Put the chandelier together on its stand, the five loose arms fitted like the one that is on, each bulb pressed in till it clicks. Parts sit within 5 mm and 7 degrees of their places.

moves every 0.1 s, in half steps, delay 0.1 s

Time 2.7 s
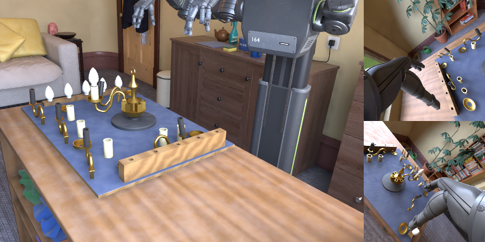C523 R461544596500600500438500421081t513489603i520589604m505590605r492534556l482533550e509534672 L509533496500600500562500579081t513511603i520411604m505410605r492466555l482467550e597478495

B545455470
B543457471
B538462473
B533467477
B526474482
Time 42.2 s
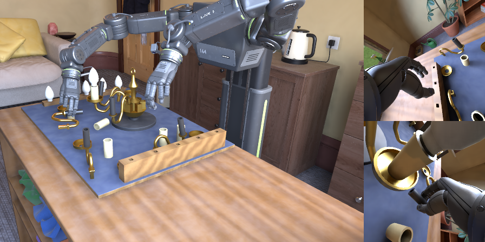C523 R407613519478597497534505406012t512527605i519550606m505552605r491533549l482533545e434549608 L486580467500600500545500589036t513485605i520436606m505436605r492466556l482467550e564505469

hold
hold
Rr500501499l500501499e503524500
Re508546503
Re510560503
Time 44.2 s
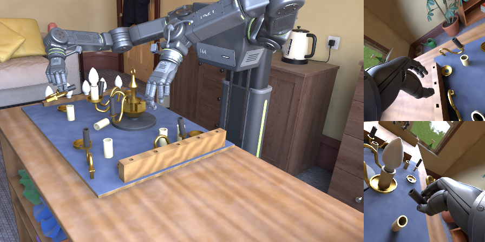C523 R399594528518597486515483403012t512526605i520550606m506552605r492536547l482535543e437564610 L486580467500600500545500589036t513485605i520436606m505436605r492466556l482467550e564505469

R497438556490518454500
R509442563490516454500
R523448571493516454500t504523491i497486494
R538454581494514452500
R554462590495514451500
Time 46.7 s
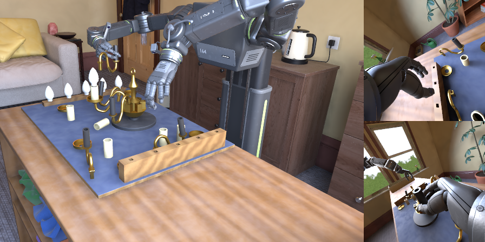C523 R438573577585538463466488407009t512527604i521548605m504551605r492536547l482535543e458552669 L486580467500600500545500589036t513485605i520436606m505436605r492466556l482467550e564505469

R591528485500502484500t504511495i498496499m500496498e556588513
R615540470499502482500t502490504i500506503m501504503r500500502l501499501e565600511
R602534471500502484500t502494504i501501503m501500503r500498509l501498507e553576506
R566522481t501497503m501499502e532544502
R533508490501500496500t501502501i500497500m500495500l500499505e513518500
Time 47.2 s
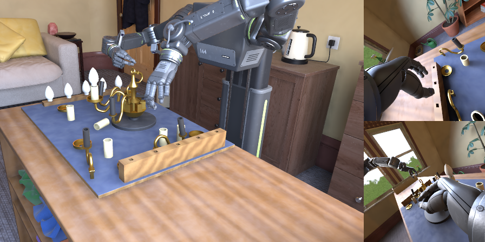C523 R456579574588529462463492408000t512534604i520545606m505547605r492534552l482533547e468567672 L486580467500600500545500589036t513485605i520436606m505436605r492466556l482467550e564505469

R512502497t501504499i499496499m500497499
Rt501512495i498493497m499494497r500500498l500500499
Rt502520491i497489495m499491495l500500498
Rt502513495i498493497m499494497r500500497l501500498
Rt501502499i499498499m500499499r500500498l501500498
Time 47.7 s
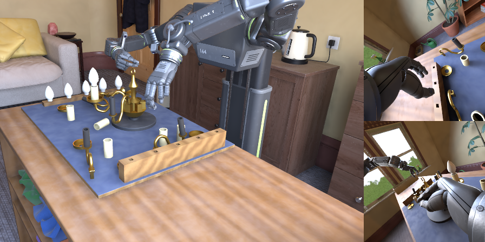C523 R458579573588527462463492407000t512539603i520540605m505542604r492534554l482533548e470569672 L486580467500600500545500589036t513485605i520436606m505436605r492466556l482467550e564505469

Rt501500500i499499500m501499500r500500498l501500498
Rt501501500m501499500r500500498l500500498
Rr500501498
Rl500501499
R492504501502500507500t501500500i500501500m500502500r500501500l500501500
R479510501505500514500t500490501i501511501m500511501r500500502l500500501
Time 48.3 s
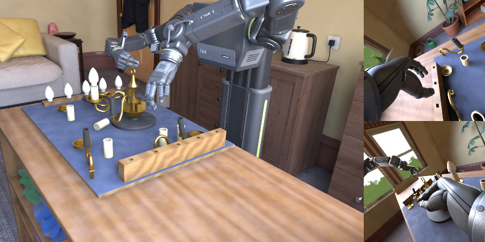C523 R458579573588528462463492407000t512536604i520542605m506543605r492534550l482533546e470569672 L486580467500600500545500589036t513485605i520436606m505436605r492466556l482467550e564505469

R459520501509500525500t500481501i500519501m501518501r500499504
R440528502514500534500t500481500i501520500m500517500l500500501
R430536501516500541500i499513499r499500503l500500501
R422538502518502545500l500500501
R422540502519502548500r500500501l500500501e454452481
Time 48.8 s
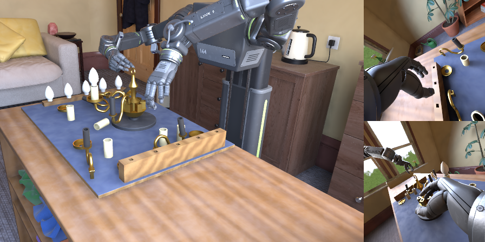C523 R449584573583544465464492407032t512517605i521562606m506562605r492534554l482534547e465566670 L486580467500600500545500589036t513485605i520436606m505436605r492466556l482467550e564505469

R422540502519502548500l500500501
R422540502519500548500l500500501
R420540501519500548500l500500501
R420540501519500548500l500500501
R420540501519502548500
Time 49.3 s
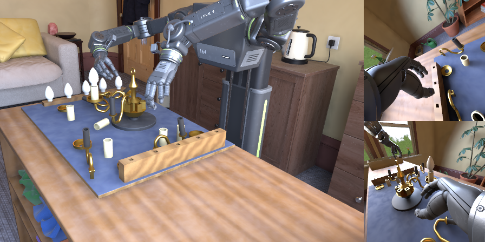C523 R433594573565571471467493406036t512515604i520563606m506563605r492534555l482533549e457557666 L486580467500600500545500589036t513485605i520436606m505436605r492466556l482467550e564505470

R422542502519502548500l501499501
R422542502519502548500
R426546500520500546500
R430550498518500545500
R447554496514500537500
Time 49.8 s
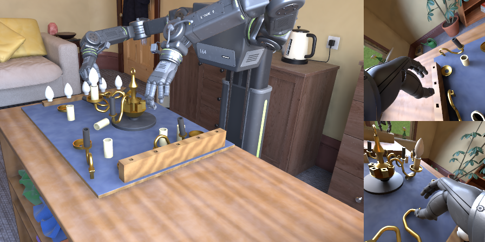C523 R416603574539590481468494405036t512515604i520563606m506563605r492534555l482533550e453559661 L486580467500600500545500589036t513485605i520436606m505436605r492466556l482467550e564505470

R468554495510500526500
R485542496506500518500
hold
R501510498
hold
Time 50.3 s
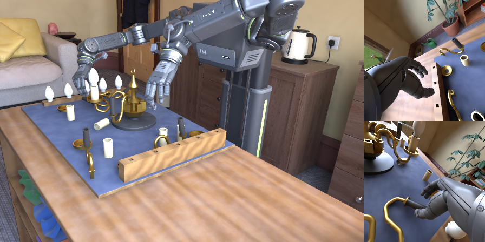C523 R408613573522597488469495405036t512515604i520563606m506563605r492534555l483533550e452565657 L486580467500600500545500589036t513485605i520436606m505436605r492466556l482467550e564505470

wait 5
R503498500
hold
hold
R507514498
R510528497
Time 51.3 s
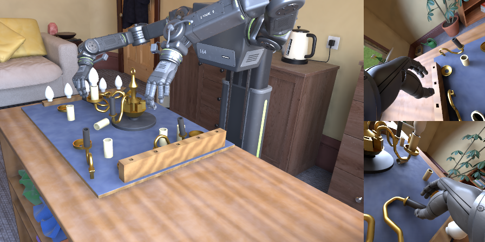C523 R408613573521597488469495405036t512515604i520563606m506563605r492534555l483533550e452565657 L486580467500600500545500589036t513485605i520436606m505436605r492466556l482467550e564505470

R511536496
R511532496501502498500t500503500i500497500m500497500
R508524496t500505500i500494500m500495500
R507516498m500495500
R504508498500500500500t500504500i500494500m500495500
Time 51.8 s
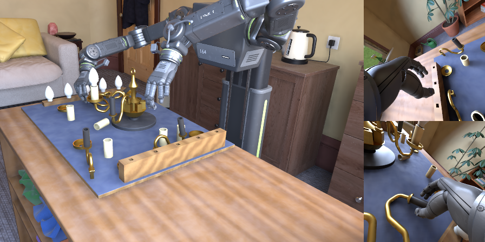C523 R409620572522597488469496405029t513518604i520559606m506560605r492534555l483533550e453568656 L486580467500600500545500589036t513485605i520436606m505436605r492466556l482467550e564505470

Rt500504500i500494500m500495500
Rt500504500i500494500m500495500
Rt500504500i500494500m500495500
Rt500504500i500497500m500495500
Rt500504500i500499499m500495500
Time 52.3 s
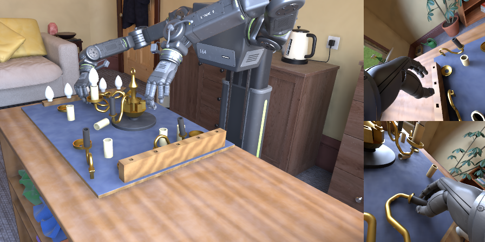C523 R409620572522597488469496405016t513523605i520552606m506552605r492534555l483533550e453569656 L486580467500600500545500589036t513485605i520436606m505436605r492466556l482467550e564505470

Rt500501500i500496499m500499500
Rt501509498i499492498m499496498r500500499
Rt502517494i498488497m499492496r500500497l500500498
Rt502523491i498487495m499490494
R498498493m500491495l501500498
R490498484t502523492i497486495m500490496r500500498l501500498
R483498476r500500498
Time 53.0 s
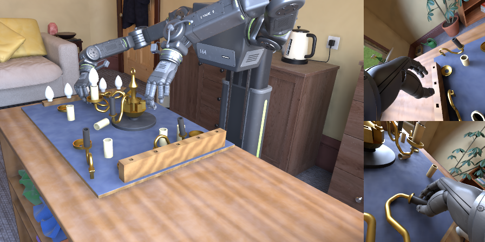C523 R409620572522597488469496405012t513525604i521550606m505549605r492534553l483533548e453569656 L486580467500600500545500589036t513485605i520436606m505436605r492466556l482467550e564505470

R478496470r500500498l500500498
R476496469
R476494469t503523491m499490495r500500498l500500498
R479482471
R481466475
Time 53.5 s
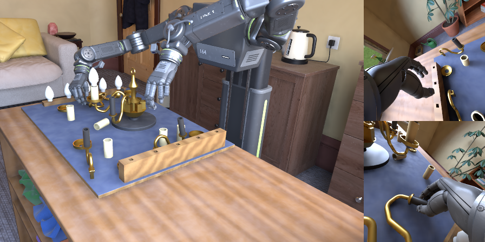C523 R405620567522597488469496405012t512525604i519550606m506549605r492533550l483533545e451573649 L486580467500600500545500589036t513485605i520436606m505436605r492466556l482467550e564505470

R490452484t504523491r499501499l500501499
R496446492
R500458497
R501472498m499492496r500501499l500501499
hold
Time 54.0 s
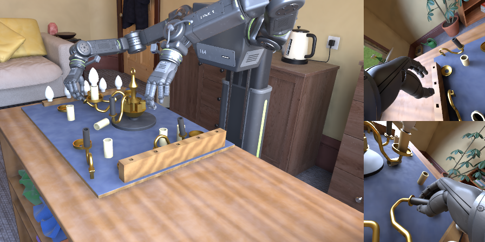C523 R402613564522597488469496405011t512526604i519550606m506548604r491534548l482534544e448572646 L486580467500600500545500589036t513485605i520436606m505436605r492466556l482467550e564505470

Ri498485494m499495498r500501499
hold
hold
R497508500
R491518498i497483493m500497498r500501499l500501500
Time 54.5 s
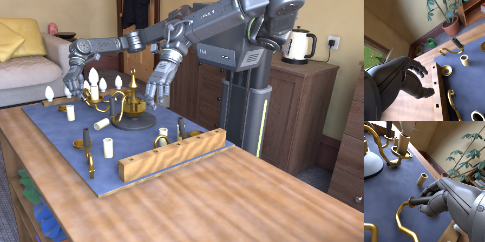C523 R402611563522597488469496405008t511528603i520551606m504545604r492535547l482534543e448571646 L486580467500600500545500589036t513485605i520436606m505436605r492466556l482467550e564505470

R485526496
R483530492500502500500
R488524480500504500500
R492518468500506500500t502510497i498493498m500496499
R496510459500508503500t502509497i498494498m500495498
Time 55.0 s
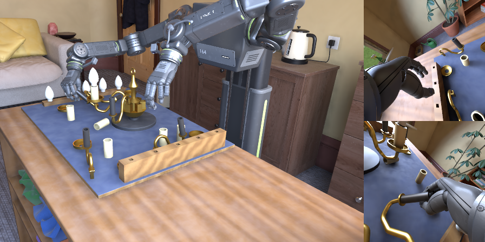C523 R399616562522597488468496405000t513538600i519542603m504544602r492536547l482535543e448574642 L486580467500600500545500589036t513485605i520436606m505436605r492466556l482467550e564505470

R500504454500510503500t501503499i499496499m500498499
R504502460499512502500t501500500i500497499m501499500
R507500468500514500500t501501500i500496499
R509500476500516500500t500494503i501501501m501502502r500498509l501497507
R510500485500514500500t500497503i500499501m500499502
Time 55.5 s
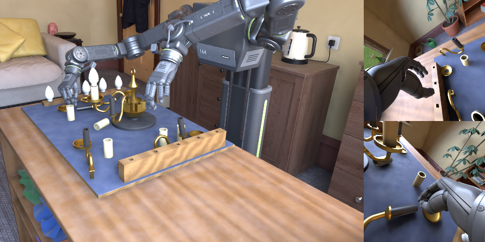C523 R398618555521597487462496407000t513537601i520542604m505543603r492536547l482535543e447577637 L486580467500600500545500589036t513485605i520436606m505436605r492466556l482467550e564505470

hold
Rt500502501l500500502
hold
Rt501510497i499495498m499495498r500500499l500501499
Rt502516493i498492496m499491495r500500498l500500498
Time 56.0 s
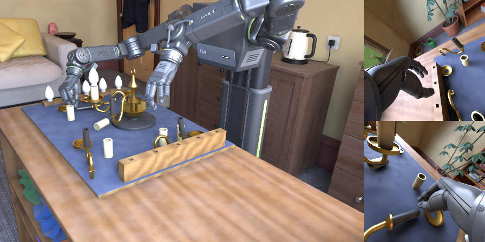C523 R399618552520597485456496410000t512534605i520542606m505543606r492534556l482533550e447577637 L486580467500600500545500589036t513485605i520436606m505436605r492466556l482467550e564505470

Rt502510495i499496498m500496497
Rt501495499i501508501m501509500r500500499l501500500
Rt500481501i501519501m501520501r500500501l500500501
Rt500479502i500518501m501521501r500500502
Ri500515499m500514500l500500501
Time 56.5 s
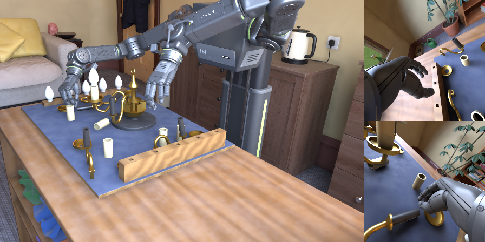C523 R399618552520597485456496410005t513531603i521548606m506550605r492534554l482533549e447577637 L486580467500600500545500589036t513485605i520436606m505436605r492466556l482467550e564505470

Ri499508499
hold
hold
hold
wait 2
R505494504500492500500t500497499i500503500m500503500
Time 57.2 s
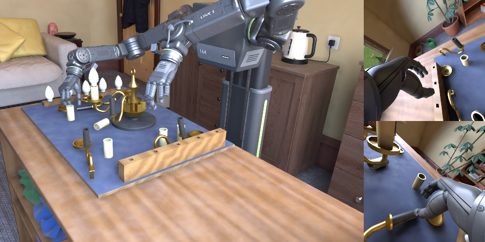C523 R399618552520597485456496410036t513515605i520564605m506564605r492534556l482533550e447577637 L486580467500600500545500589036t513485605i520436606m505436605r492466556l482467550e564505470

R508490509502486501500t500491499i500508500m500509500
R510486513503478500500t500486499i500513500m500514500
R512486517504474501500t500483500i500516500m500516500
R512486520504472501500t500483499i499514500m500517500
R512488520504470501500t500488499i499509500m500512500
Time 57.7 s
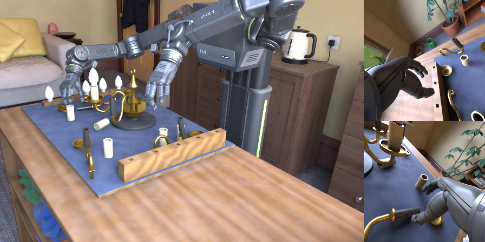C523 R401616554521597489467497406069t513499604i520580605m506580605r492534556l482533550e447576637 L486580467500600500545500589036t513485605i520436606m505436605r492466556l482467550e564505470

R512488520504470498500i500507499
R514490518504468498500
R514492518504468498500e489486491
R514494518504470501500e487478495
R512494520504470501500e485474496
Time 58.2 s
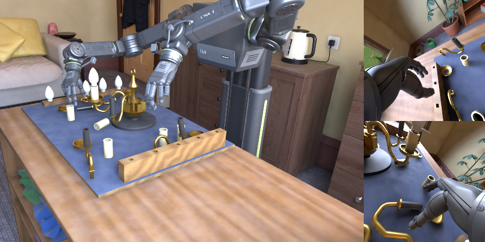C523 R403615558523597497487500401081t513490603i520589604m506589605r492534556l482533550e445574636 L486580467500600500545500589036t513485605i520436606m505436605r492466556l482467550e564505470

R512498520504470501500e485474496
R514498518504470498500e485474493
R514498518504470498500e485472493
R514498518503470500500e486476492
R514500518504470501500e489478491
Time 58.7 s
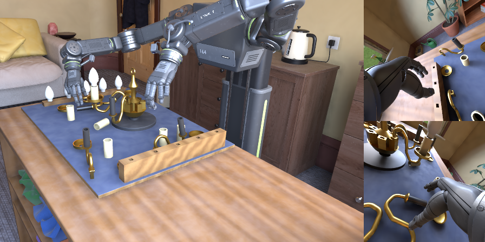C523 R405615562523597504508503400081t513490603i520589604m506589605r492534556l482533550e443569636 L486580467500600500545500589036t513485605i520436606m505436605r492466556l482467550e564505470

R512500517504472501500e489482489
R510498516503476500500e492486491
Re493490492
hold
hold
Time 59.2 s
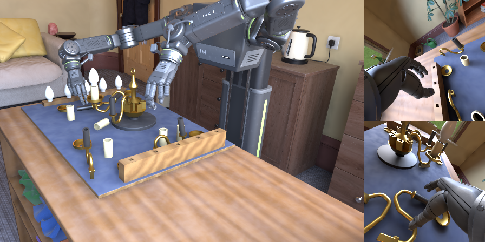C523 R406615565522597510524504403081t513490603i520589604m506589605r492534556l482533550e441565635 L486580467500600500545500589036t513485605i520436606m505436605r492466556l482467550e564505470

R504498501
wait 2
R506514502
R510530503e500500500
R512536504
R512534504502500501500t500507501i500497501m499497500
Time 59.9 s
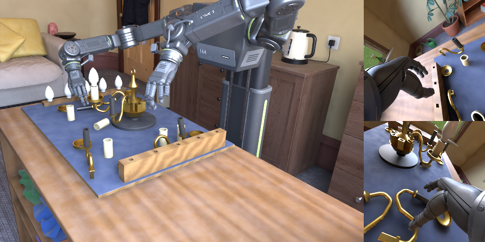C523 R407617566522597510525504403081t513490603i520589604m506589605r492534556l482533550e441565635 L486580467500600500545500589036t513485605i520436606m505436605r492466556l482467550e564505470

R509524505t500509501i500495501m499495500
R508518503t500508501m500495500
Rt500506500i500495500m500495500
Rt499500500i500495500m500495500
Ri500495500m500499500
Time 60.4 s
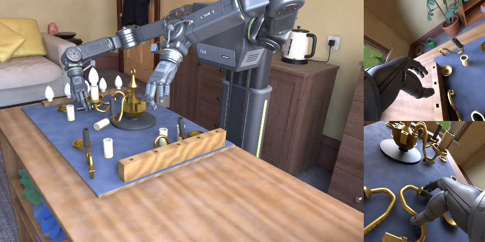C523 R408622566522597511525505403074t513498604i520584605m505585605r492534556l482533550e441566636 L486580467500600500545500589036t513485605i520436606m505436605r492466556l482467550e564505470

Rt500510501i500497501m500496500r500500499
Rt501522501i500495501m500493500r500500497l500500498
Rt502529499i499491501m500489500
Rt502526499i499489501m500488500l501500498
Ri499488501m500486500r500500498l501501498
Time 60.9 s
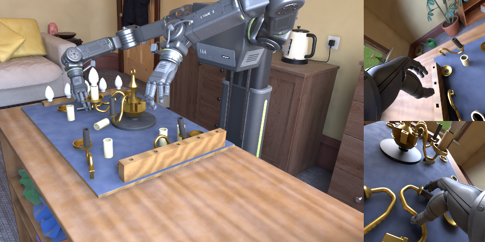C523 R408622567522597511525505403070t513500605i520582605m505583605r492534553l482533548e441566636 L486580467500600500545500589036t513485605i520436606m505436605r492466556l482467550e564505470

Rt501524499r500500498
R503494500r500500498l500500498
R503480500
R503464500r500500498l500500498e493478505
R503446500e491472505
R504440501e491468508
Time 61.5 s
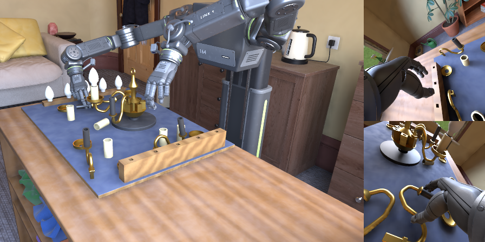C523 R408619566522597511525505403069t513500605i520582605m505583605r492534550l482533545e441565636 L486580467500600500545500589036t513485605i520436606m505436605r492466556l482467550e564505470

R504452501r500501498l500501499
R502470501
hold
hold
hold
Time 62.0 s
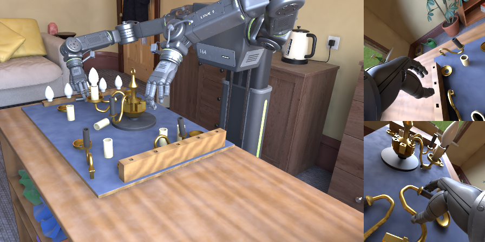C523 R408612567522597511525505403069t513500605i520582605m505583605r492535548l482534543e440560638 L486580467500600500545500589036t513485605i520436606m505436605r492466556l482467550e564505470

Rr499501499l500501499
R504496501498498499500
R508492499493494499500
R514488495486490502500
R519482495476484504500
R526476493468480505500
R533472493463476504500
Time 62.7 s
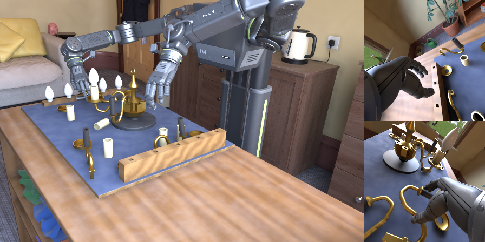C523 R410611566521598506529499404069t513500605i520582605m505583605r491536547l482535543e441560639 L486580467500600500545500589036t513485605i520436606m505436605r492466556l482467550e564505470

R537472491461474505500
R543470491461472505500
R547470489459472506500
R554470489459470506500
R563468488459472506500
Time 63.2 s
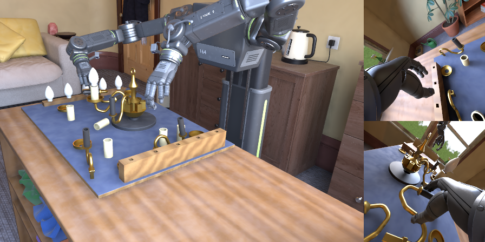C523 R417606563519597484546477414069t513500605i520582605m505583605r491536547l482535543e443561645 L486580467500600500545500589036t513485605i520436606m505436605r492466556l482467550e564505470

R578468485459472506500
R594468484459472506500
R613470482464476507500
R629470482469480507500e518476539
R640472480475484506500e516470538
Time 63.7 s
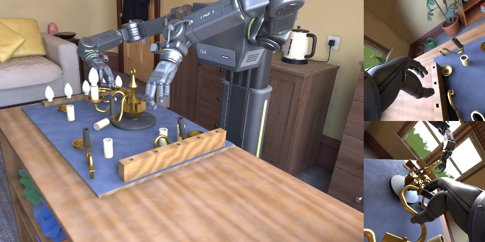C523 R432600560519590461562458434069t513500605i520582605m505583605r491536547l482535543e446560652 L486580467500600500545500589036t513485605i520436606m505436605r492466556l482467550e564505470

R644474481478486506500
R647474481479486507500
R646476482478486508500
R638476479473486512500
R626478479468484515500
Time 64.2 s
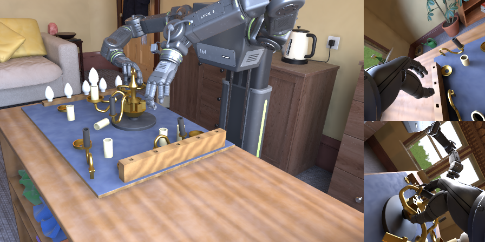C523 R459595555519584449571453448069t513500605i520582605m505583605r491536547l482535543e449554658 L486580467500600500545500589036t513485605i520436606m505436605r492466556l482467550e564505470

R603480479464484520500
R582482480461482523500
R560486481460482525500
R546488480459484526500
R535492482461484528500
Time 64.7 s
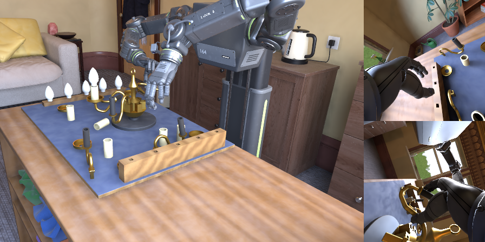C523 R479591551515572432582453468069t513500605i520582605m505583605r491536547l482535543e450557659 L486580467500600500545500589036t513485605i520436606m505436605r492466556l482467550e564505470

R526492483461484528500
R521494483461484528500e505532491
R516494482461486528500
R514494483461486528500
R512494484461486528500
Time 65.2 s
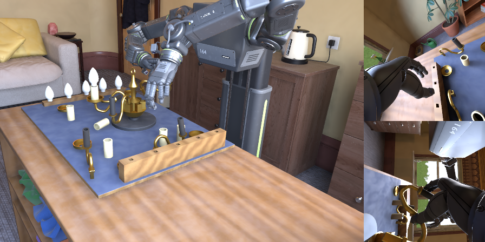C523 R484589546511554416592463489070t513500605i520582605m505583605r491536547l482535543e451564657 L486580467500600500545500589036t513485605i520436606m505436605r492466556l482467550e564505470

R512496484461486528500
R511498483461486528500
R511506483463486527500t499525499r500501500
R511514483465486526500
R510528487471490521500e527556485
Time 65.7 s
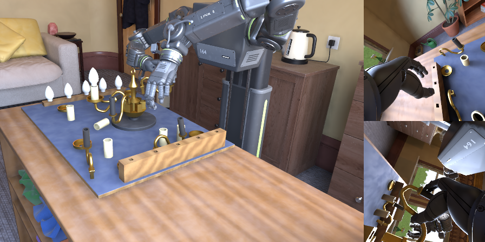C523 R486588543512534407598479505070t514500605i520582605m505583605r491536547l482535543e454572655 L486580467500600500545500589036t513485605i520436606m505436605r492466556l482467550e564505470

R507534491480492515500e533558488
R505530497
hold
R503508500499500502500
hold
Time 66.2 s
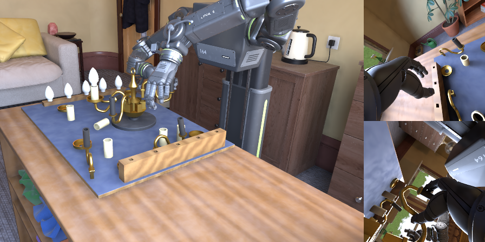C523 R487593541515520403599492513069t513500605i520582605m505583605r491536547l482535543e459581653 L486580467500600500545500589036t513485605i520436606m505436605r492466556l482467550e564505470

hold
R502498501
hold
hold
hold
R500498503
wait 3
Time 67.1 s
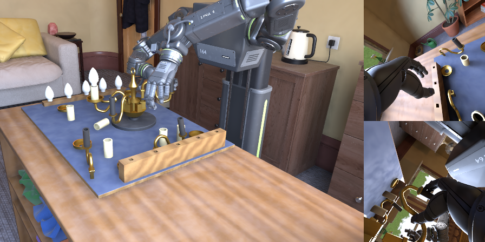C523 R487593541514520403599492513069t513500605i520582605m505583605r491536547l482535543e459581653 L486580467500600500545500589036t513485605i520436606m505436605r492466556l482467550e564505470

hold
R503504500498500499500
R503510500498498496500e515522494
R503514500e519528495
R503516500e521526496
R503514500
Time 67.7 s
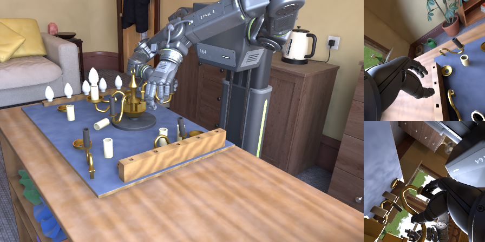C523 R487595541515519403599491514069t513500605i520582605m505583605r491536547l482535543e461584653 L486580467500600500545500589036t513485605i520436606m505436605r492466556l482467550e564505470

R503512500
R502508501
hold
hold
hold
